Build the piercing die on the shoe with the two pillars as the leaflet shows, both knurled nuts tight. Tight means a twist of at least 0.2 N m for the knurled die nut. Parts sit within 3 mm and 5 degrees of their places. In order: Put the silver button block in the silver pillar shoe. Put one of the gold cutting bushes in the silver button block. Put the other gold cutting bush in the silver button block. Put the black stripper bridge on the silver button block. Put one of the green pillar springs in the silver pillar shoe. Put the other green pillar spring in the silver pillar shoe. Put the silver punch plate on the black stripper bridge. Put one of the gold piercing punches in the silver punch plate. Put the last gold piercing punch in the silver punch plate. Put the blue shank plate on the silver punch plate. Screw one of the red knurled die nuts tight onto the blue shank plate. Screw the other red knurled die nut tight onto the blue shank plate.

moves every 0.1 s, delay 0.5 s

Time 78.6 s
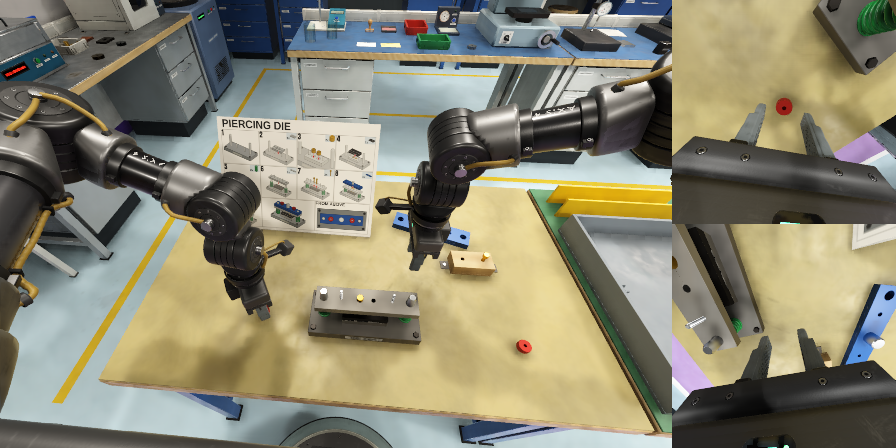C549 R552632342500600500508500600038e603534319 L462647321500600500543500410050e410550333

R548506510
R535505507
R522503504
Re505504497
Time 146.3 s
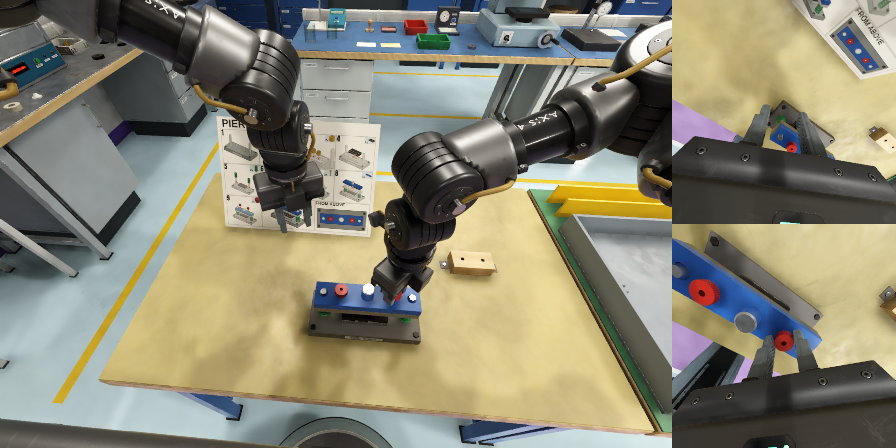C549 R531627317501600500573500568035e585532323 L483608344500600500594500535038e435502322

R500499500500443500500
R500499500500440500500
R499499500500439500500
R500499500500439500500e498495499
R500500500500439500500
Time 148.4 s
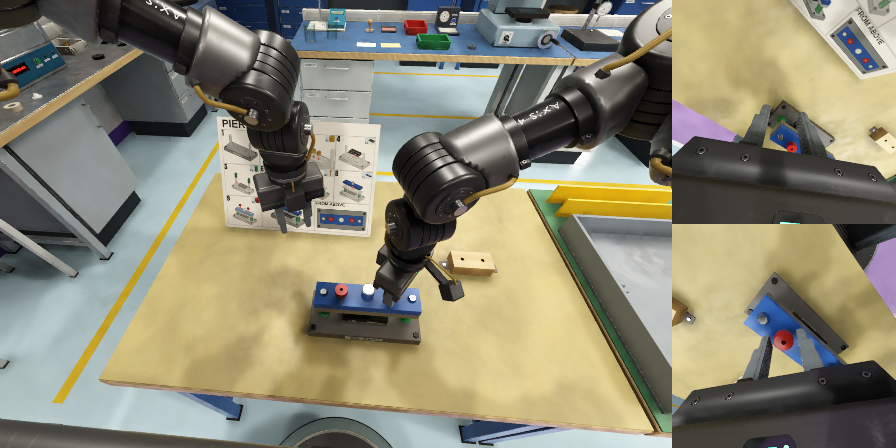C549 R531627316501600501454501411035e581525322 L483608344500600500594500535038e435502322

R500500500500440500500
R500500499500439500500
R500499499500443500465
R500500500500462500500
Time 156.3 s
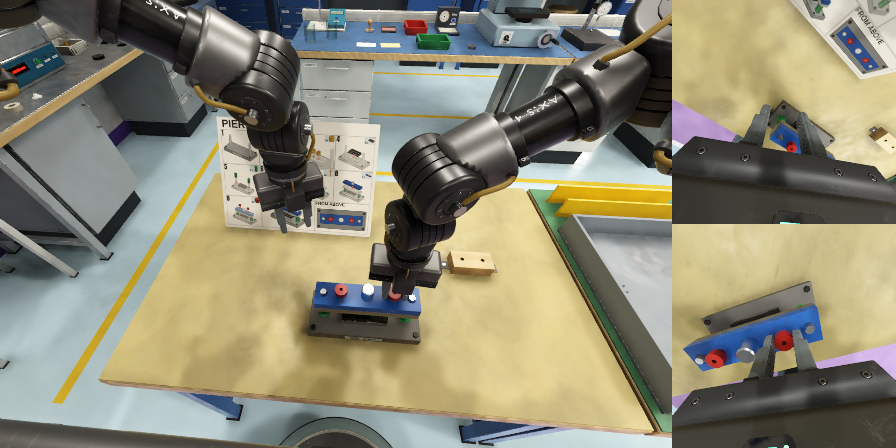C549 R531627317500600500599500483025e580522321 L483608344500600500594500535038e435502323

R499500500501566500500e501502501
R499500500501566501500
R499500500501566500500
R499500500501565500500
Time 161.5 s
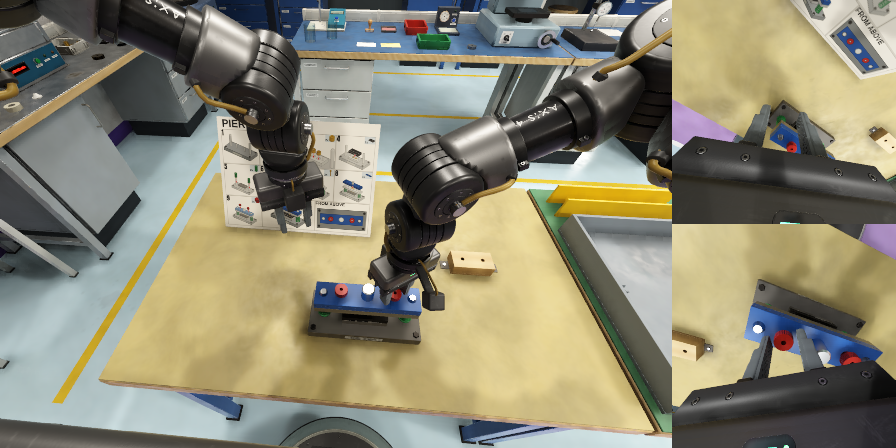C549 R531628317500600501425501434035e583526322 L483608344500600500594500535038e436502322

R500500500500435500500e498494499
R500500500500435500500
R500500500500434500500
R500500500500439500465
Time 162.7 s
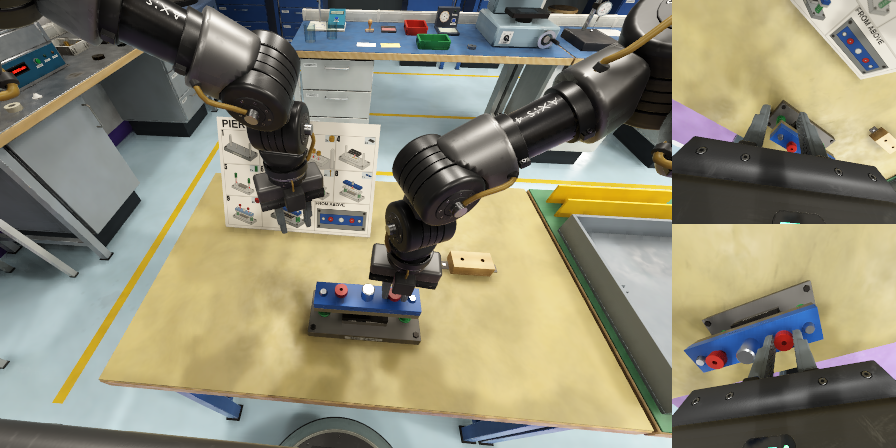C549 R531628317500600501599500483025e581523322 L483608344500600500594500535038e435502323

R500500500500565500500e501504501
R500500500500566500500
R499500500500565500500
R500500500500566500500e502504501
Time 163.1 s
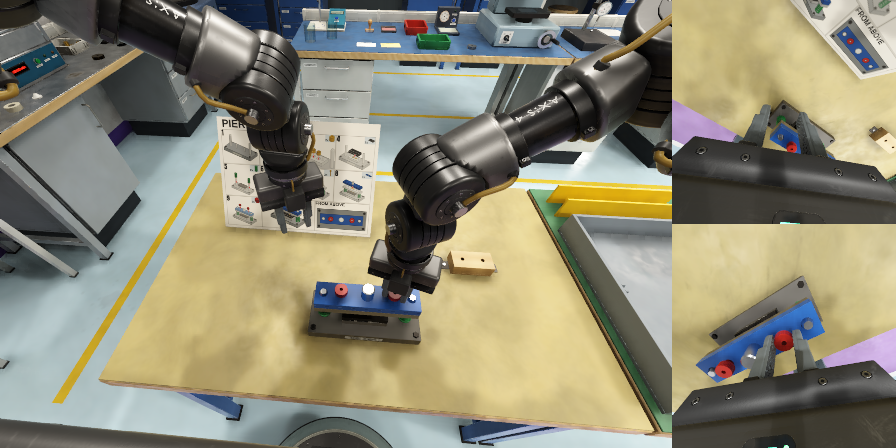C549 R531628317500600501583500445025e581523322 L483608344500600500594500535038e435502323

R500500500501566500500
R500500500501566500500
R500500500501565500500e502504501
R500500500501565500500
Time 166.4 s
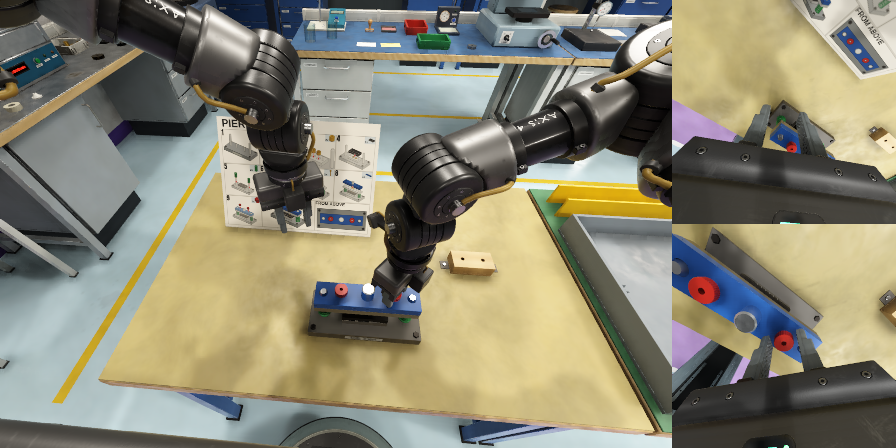C549 R531628317500600500563500578035e585532323 L483608344500600500594500535038e435502322

R500500500500434500500e497494499
R500500500500435500500
R500500500500434500500
R500500500500434500500
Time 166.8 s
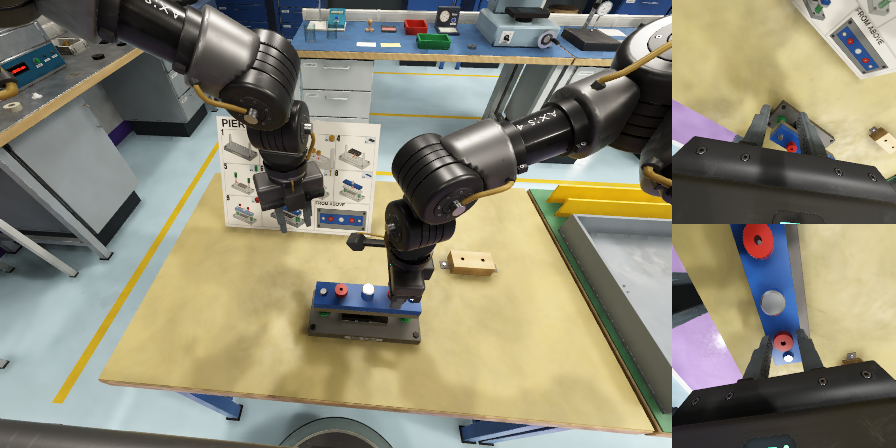C549 R531628317500600500483500599035e584530323 L483608344500600500594500535038e435502322

R500500500500434500500e497494499
R500500500500435500500
R500500500500434500500
R500500500500435500500
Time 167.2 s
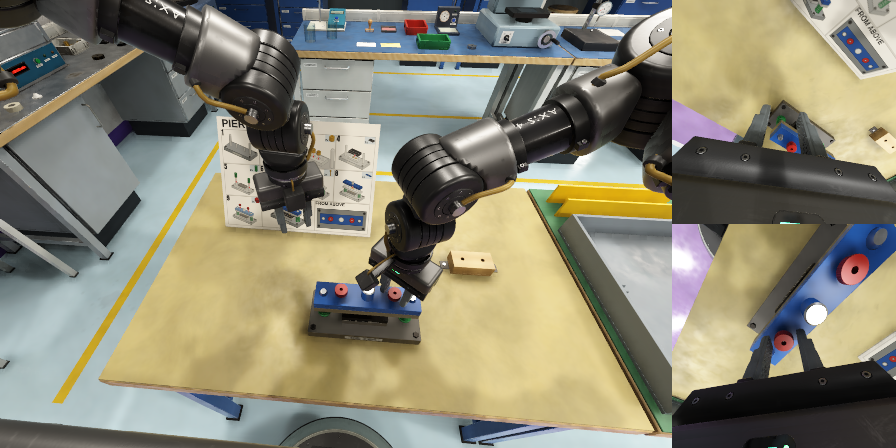C549 R531628317500600500413500549035e584528323 L483608344500600500594500535038e435502322

R500499500500434500500e496494498
R500499500500434500500
R500500500500434500500
R500500500500435500500
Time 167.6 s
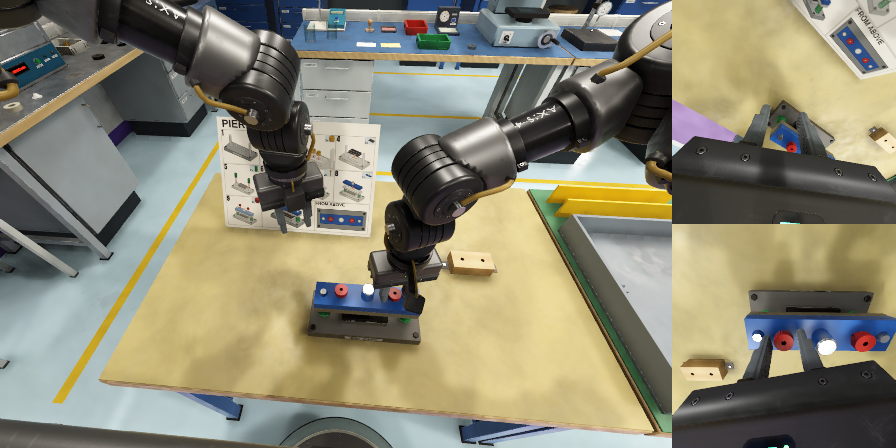C549 R531628316500600500407500463035e583527323 L483608344500600500594500535038e435502323

R500500500500435500500e497494499
R500500500500434500500
R500500500500434500500
R500500499500435500500
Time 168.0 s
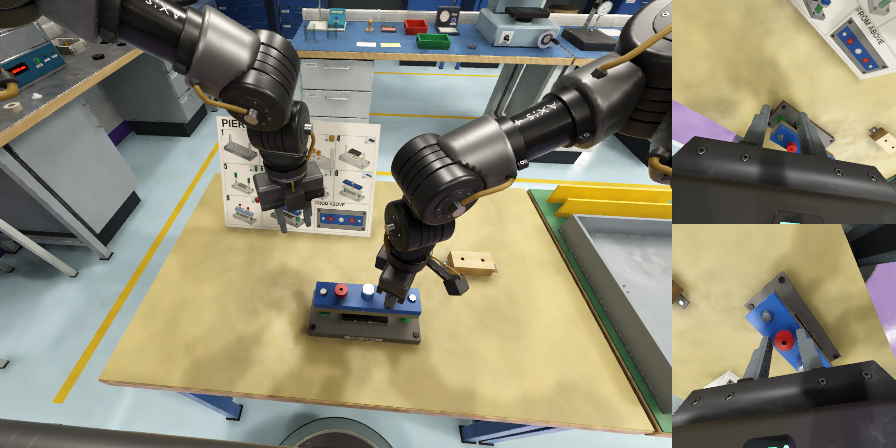C549 R531628317500600500471500404035e582525322 L483608344500600500594500535038e435502322

R500499499500434499500e497494499
R500500500500447499465
R500500500500471500500
R500500500500491500500
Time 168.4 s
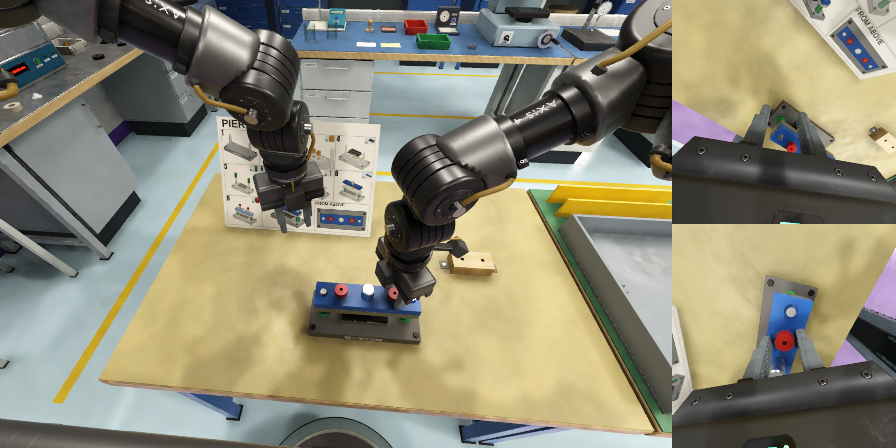C549 R531628317500600501556500417035e581524322 L483608344500600500594500535038e435502323

hold
R499500500500512500500
R499500500500535500500
R499500500500553500500e502502501
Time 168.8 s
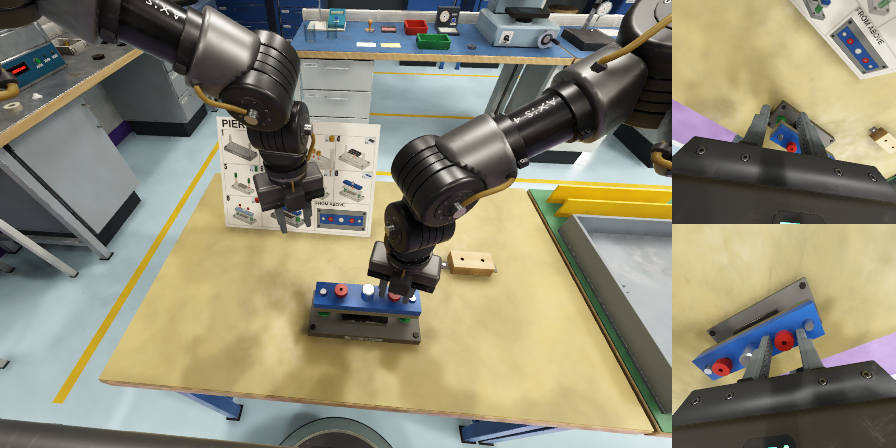C549 R531628317501600501598500481026e580522322 L483608344500600500594500535038e435502323

R499500500500560501500
R499500500500561501500
R499500500500561501500e502502500
R499500500500561501500
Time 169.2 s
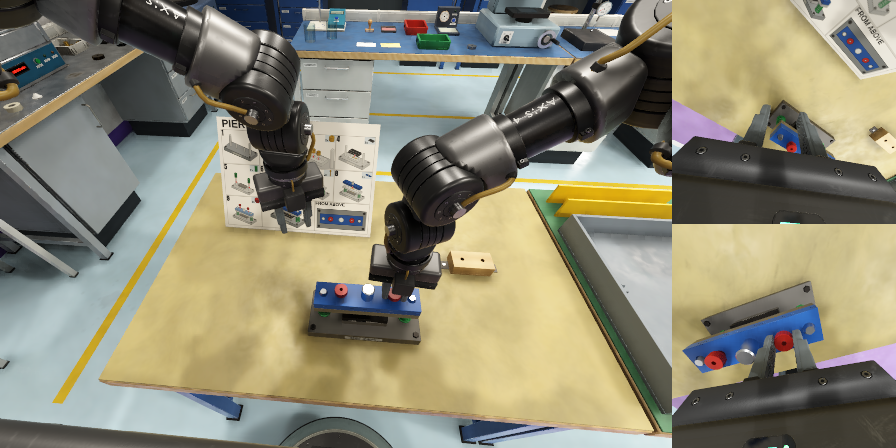C549 R531628317500600501596500474025e580523322 L483608344500600500594500535038e435502323

R499500500501561500500
R499500500501561500500
R499500500501561501500
R499500500501561501500e502503500
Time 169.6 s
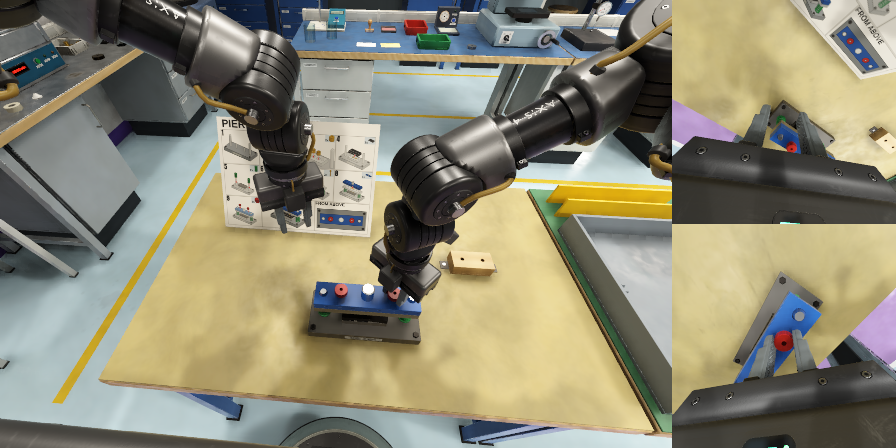C549 R531628317501600500548500412025e581524322 L483608344500600500594500535038e435502323

R499500500501561500500
R499500500501561500500
R499500500501561500500
R499500500501561500500e501503501
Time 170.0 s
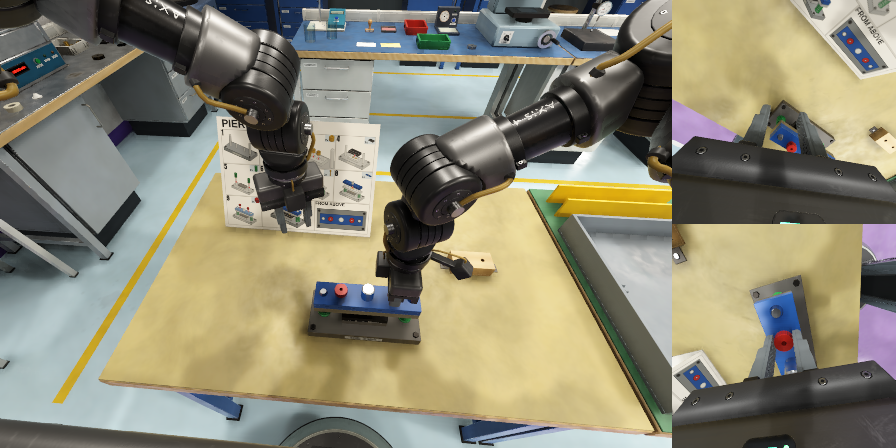C549 R531628316501600500468500405025e582526322 L483608344500600500594500535038e435502322

R500500500501561500500
R500500500501561500500
R500500500500561500500
R500500500500559500500e501503501
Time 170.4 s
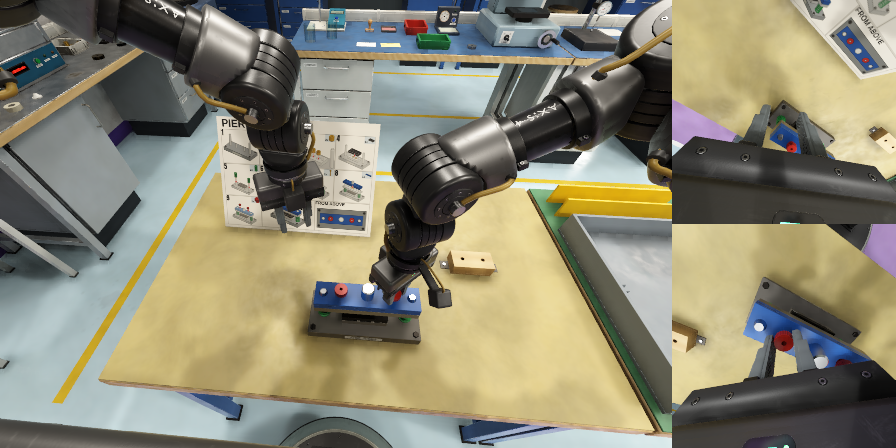C549 R531628316500600500409500459025e583527323 L483608344500600500594500535038e435502322

R500500500500553500500
R500500500500549500500
R500500500500548500500
R500500500500547500500e500501500
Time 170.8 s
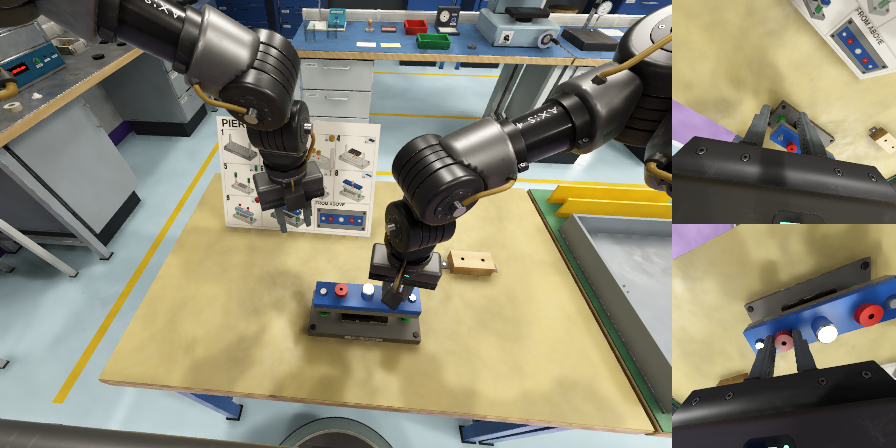C549 R531628316500600500408500540025e584529323 L483608344500600500594500535038e435502322

R500500500501548500500
R499500500501548500500
R499500500500548500500
R500500500500548500500
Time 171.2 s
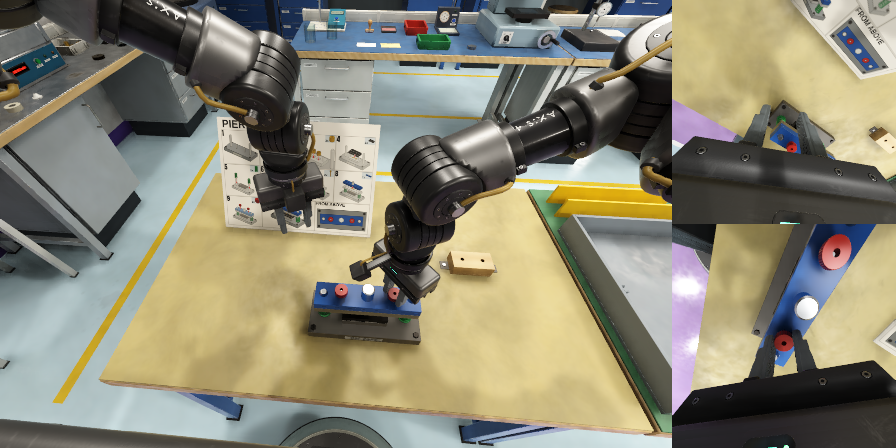C549 R531628316500600500457500590025e584531323 L483608344500600500594500535038e436502323

R501500500500548500500e501501500
R501500500500539500500
R500500500500521500500
R500500500501507500500
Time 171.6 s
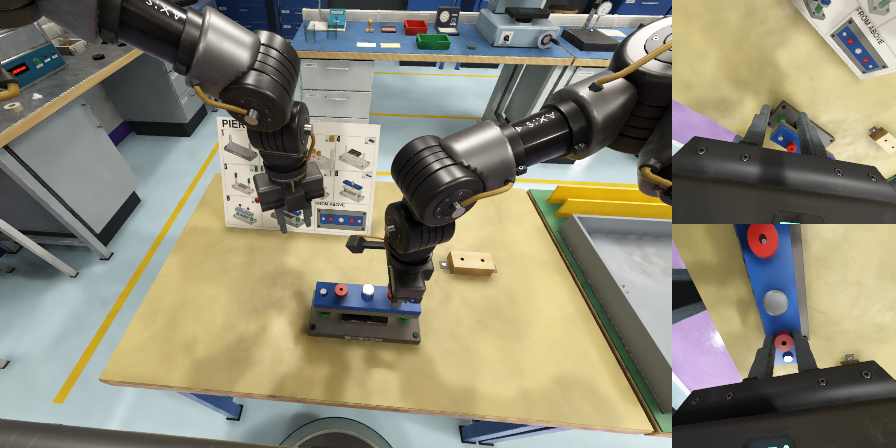C549 R531628317500600501518499598026e584532324 L483608344500600500594500535038e436502323

hold
hold
R500500500500500500513
hold
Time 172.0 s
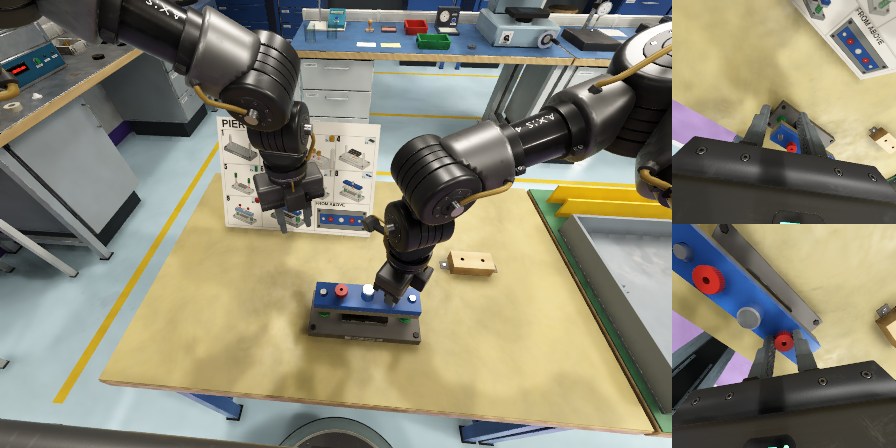C549 R531628317501600500568500573025e585532324 L483608344500600500594500535038e435502323

hold
hold
R500498500
R500489500
R500479500
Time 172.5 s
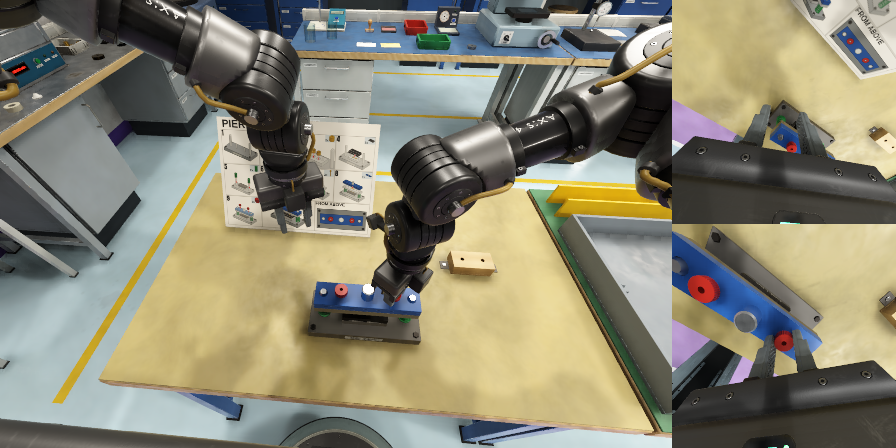C549 R531628317500600500570500571025e585532324 L483608344500600500594500535038e435502323

R499468499
R499462499
R500465500
R500474500
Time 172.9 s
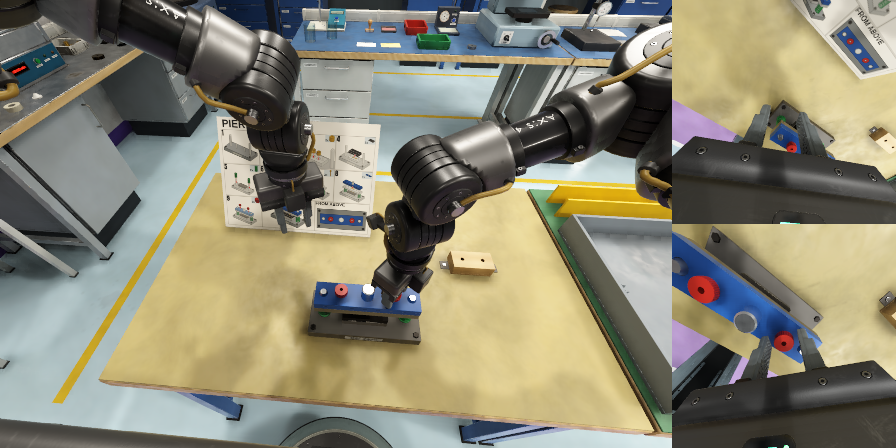C549 R531628317500600500570500571038e585531323 L483608344500600500594500535038e435502322

R500486500
hold
hold
hold
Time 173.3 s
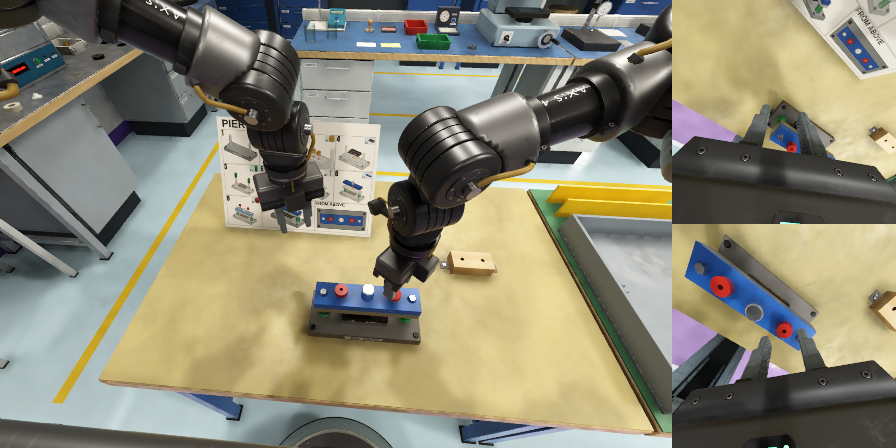C549 R531615317500600501570499571038e587521320 L483608344500600500594500535038e435502323

hold
R500508499500479500497e497502501
R500516499500457500500e496507503
R500523500500442500500e496514506
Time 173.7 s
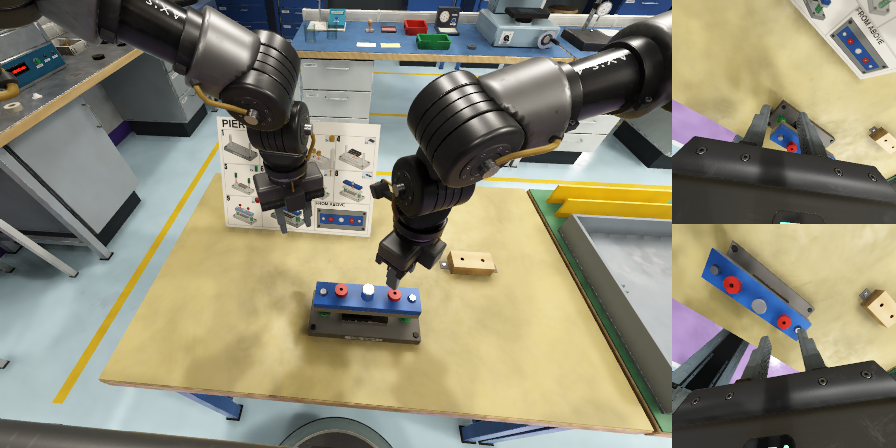C549 R531610317500600500570499571038e588518319 L483608344500600500594500535038e435502323

R500524501500440500500e496516507
R500524500500438500500e494515506
R500523500500438500500
R500520500500438500500
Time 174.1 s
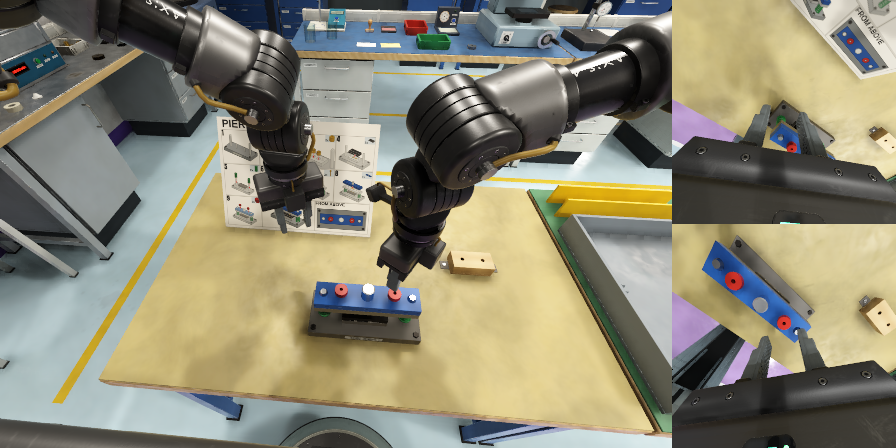C549 R531613316500600500549499587035e587519319 L483608344500600500594500535038e435502323

R500516500500440500500
R500511500500447500500
R500508499500457500500e497502501
R500504499500474500500
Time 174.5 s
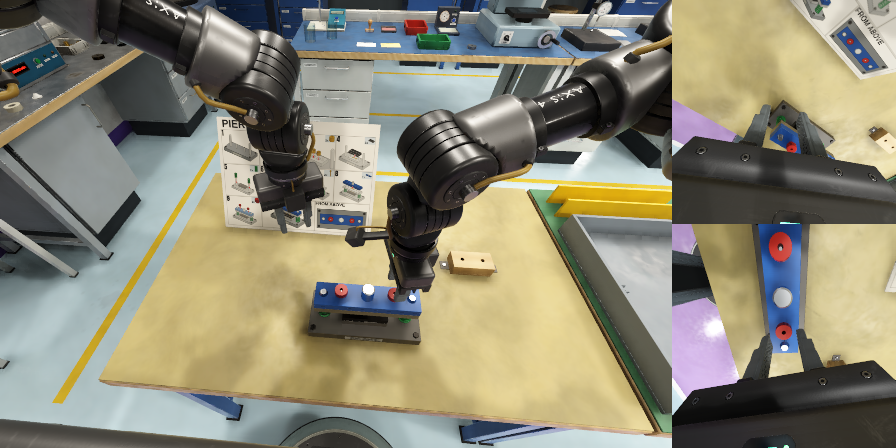C549 R531622316500600500468500595035e585526322 L483608344500600500594500535038e435502322

R501502500501489500465
R500500500
R500500500500500500500
hold
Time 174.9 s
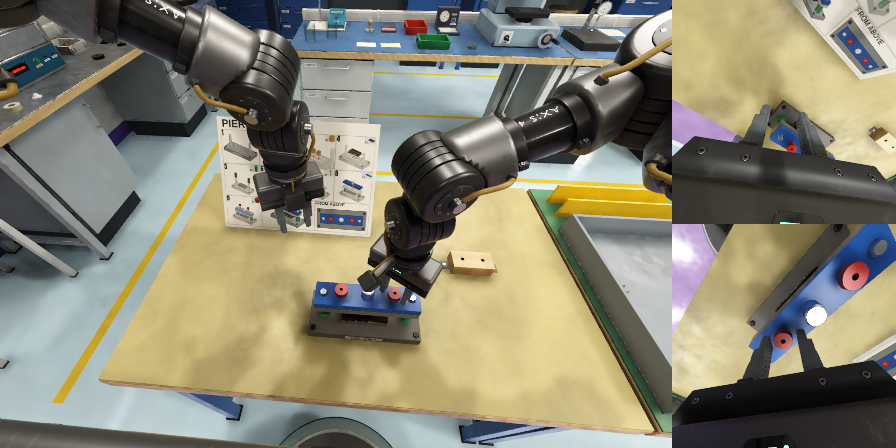C549 R531627316500600500413500550035e584529323 L483608344500600500594500535038e435502322

hold
hold
R500500500500503500500
R500500500500516500500
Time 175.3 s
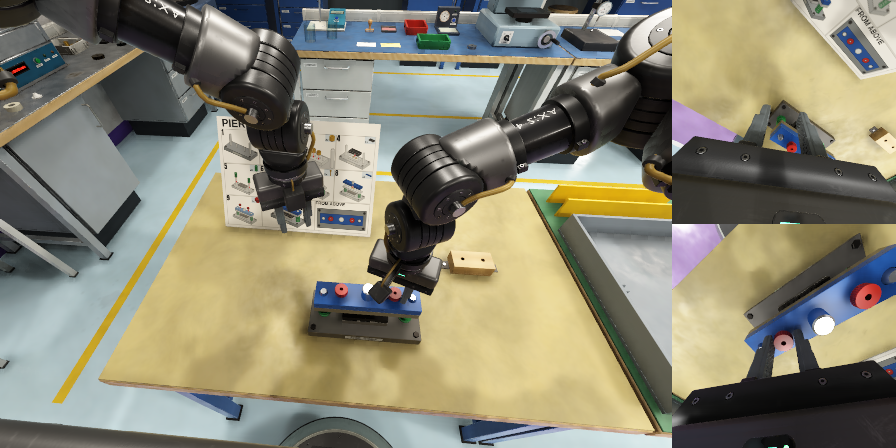C549 R531628317501600501409500541025e584529323 L483608344500600500594500535038e435502322

R500500500500531500500
R499500500500540500500
R500500500500542500500
R500500500500542500500e500500500
R500500500500542500500
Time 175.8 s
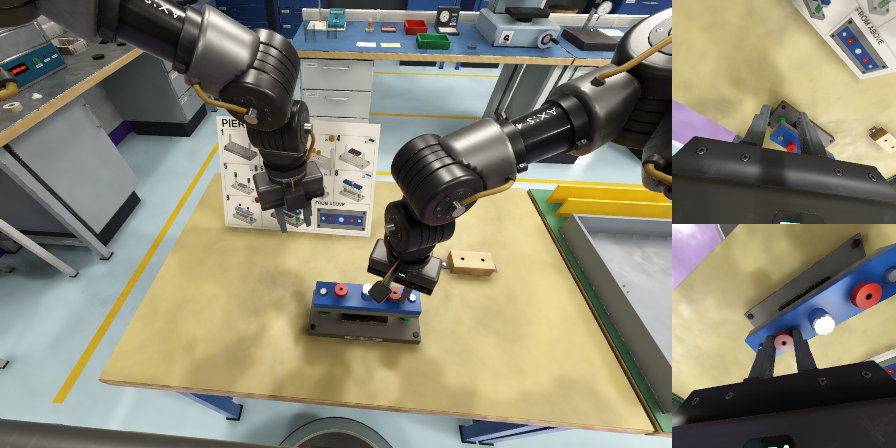C549 R531628317500600500412500547026e584529323 L483608344500600500594500535038e435502322

R500500500500543500500
R500500500500543500500
R500500500500542500500
R500500500500543500500
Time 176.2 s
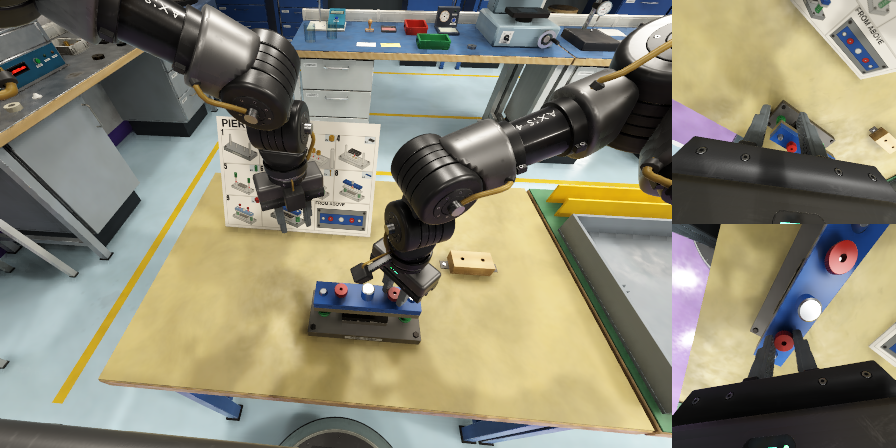C549 R531628316500600500448500586026e584530323 L483608344500600500594500535038e435502322

R500500500500543500500e500500500
R500500500500540500500
R500500500500526500500
hold
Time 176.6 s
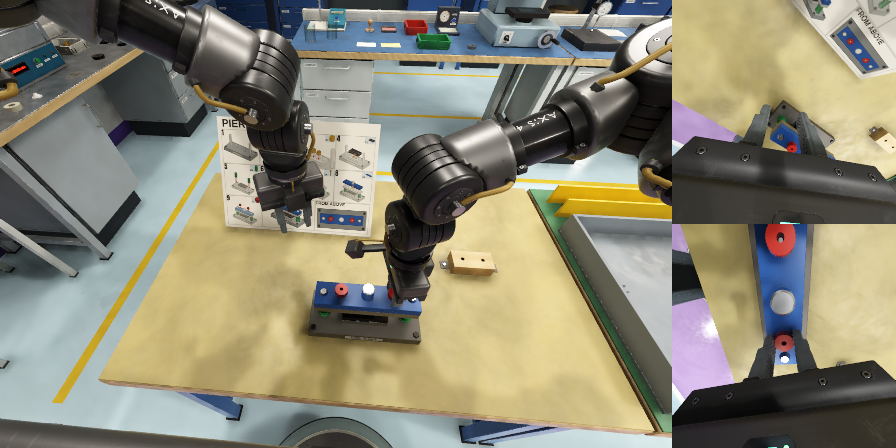C549 R531628316500600500503500600026e585532323 L483608344500600500594500535038e435502322

hold
hold
R500500500500501500513
hold
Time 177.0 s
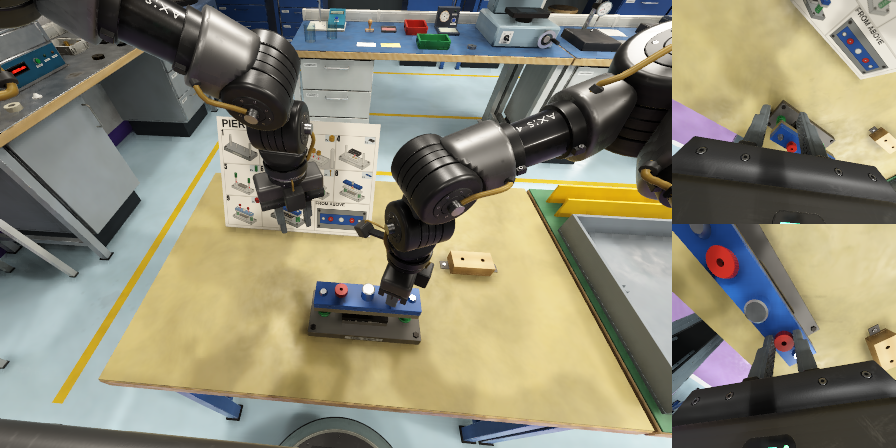C549 R531628317500600500550500586026e585532323 L483608344500600500594500535038e436502322

hold
hold
R500494500
R500484499
R500472500
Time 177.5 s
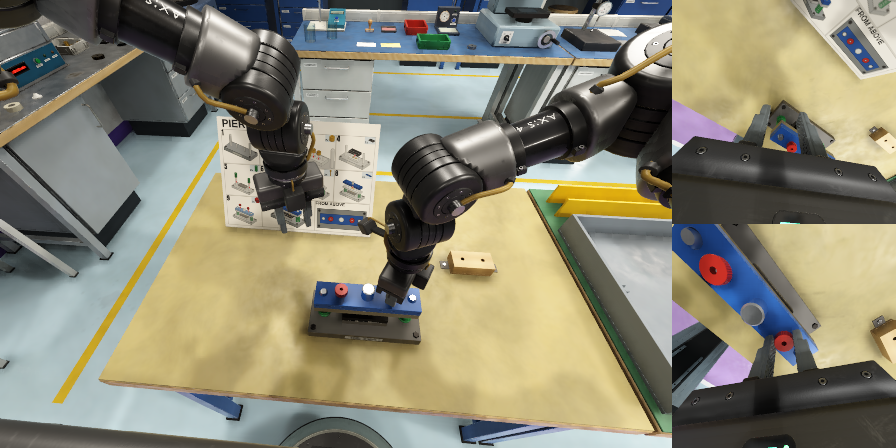C549 R531628317500600500552500585033e585532323 L483608344500600500594500535038e435502323

R499463499
R500463500
R500469500
R500480500
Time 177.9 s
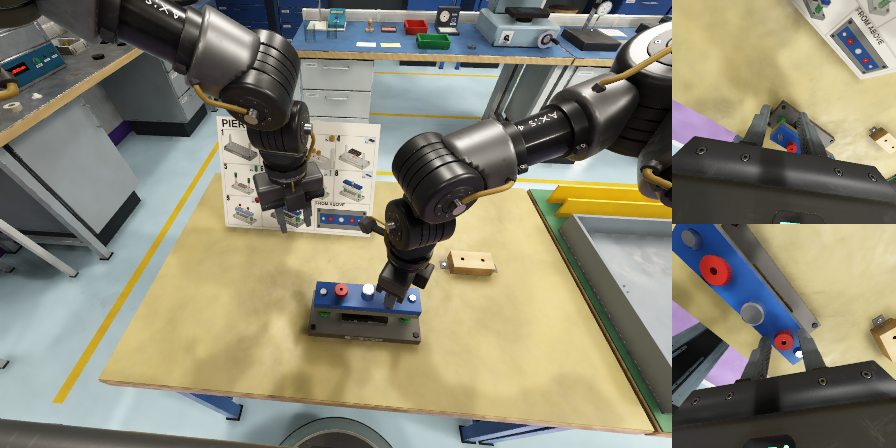C549 R531626317500600500553500585038e586530323 L483608344500600500594500535038e435502322

hold
hold
R500500500
hold
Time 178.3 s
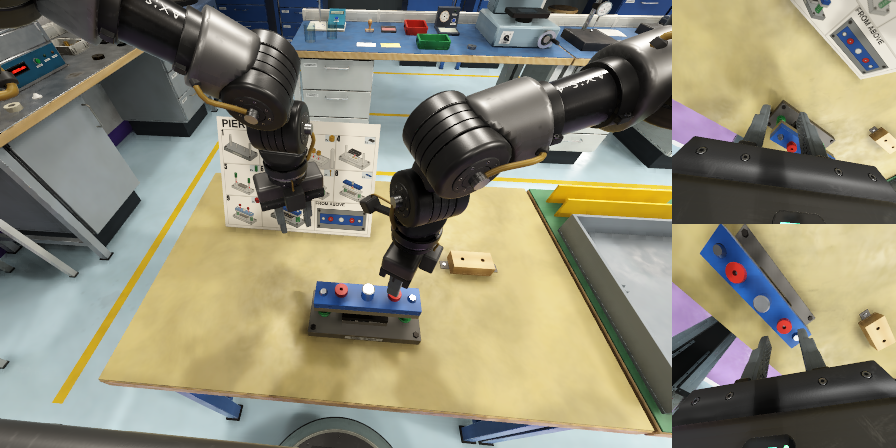C549 R531612317500600500553500585038e588520320 L483608344500600500594500535038e436502323

hold
hold
hold
hold
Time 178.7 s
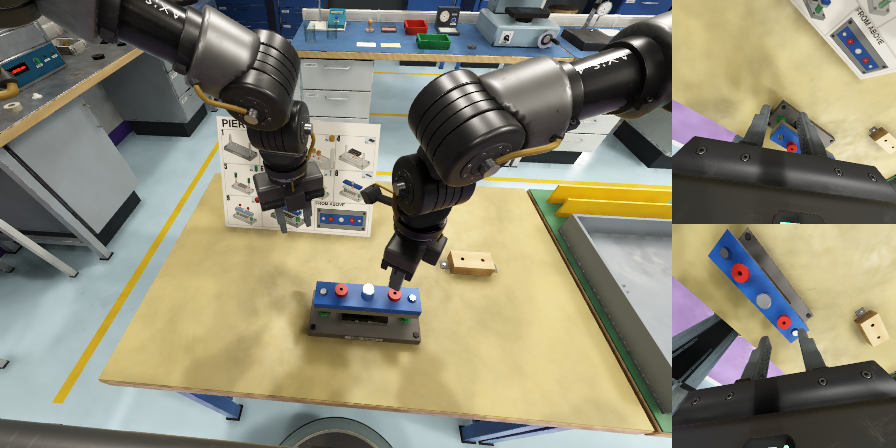C549 R531610317500600500552500585038e588519319 L483608344500600500594500535038e435502322

hold
hold
hold
hold
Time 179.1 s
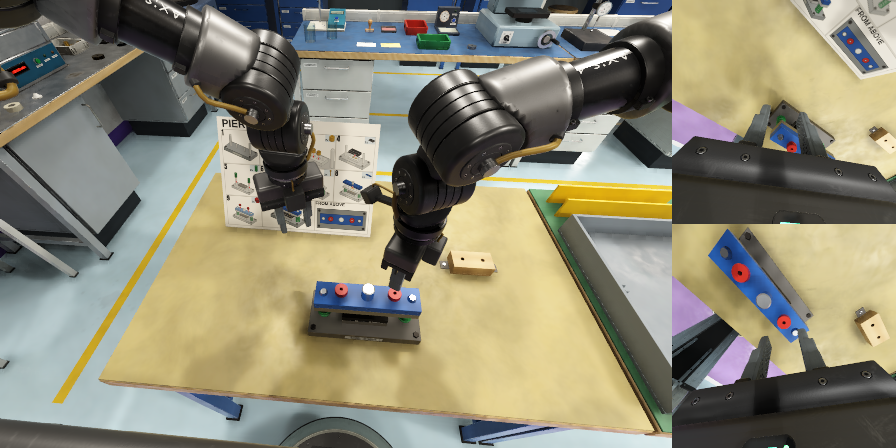C549 R531610317500600500552500585038e588518319 L483608344500600500594500535038e435502323

hold
hold
hold
hold
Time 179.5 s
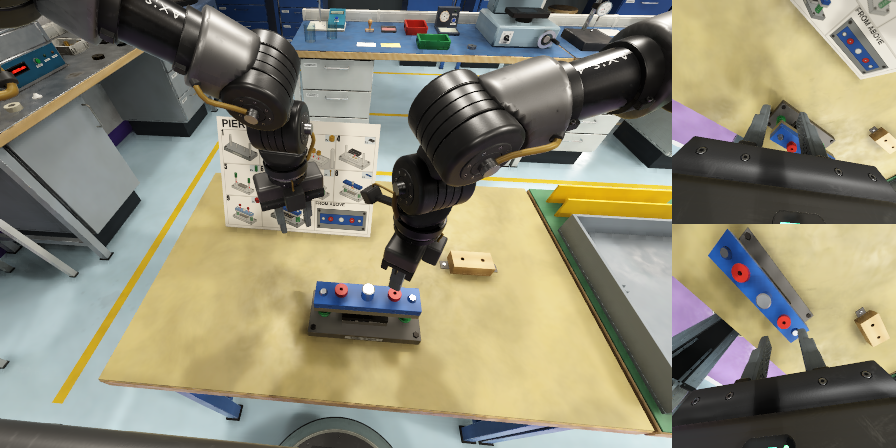C549 R531610317500600500552500585038e588518319 L483608344500600500594500535038e435502322

done
